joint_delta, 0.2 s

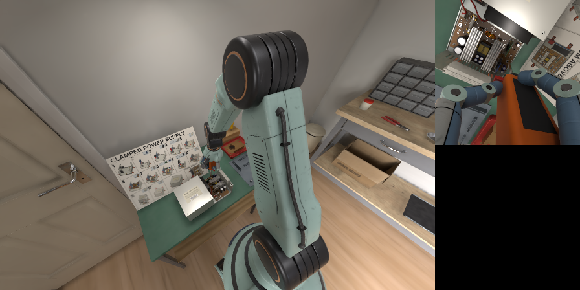R joints 10 23 123 8 26 -17, 411 -62 145, 7 3 -100, 100 0 7, 33, tips 0 -14 143, 28 7 145, -22 21 145. Torso joints 317. Base. Camera 33 165 769, 56 -39 -73, -57 -82 0

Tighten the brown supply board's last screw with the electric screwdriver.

R498511497493496508485t500524485i459486476m530474479
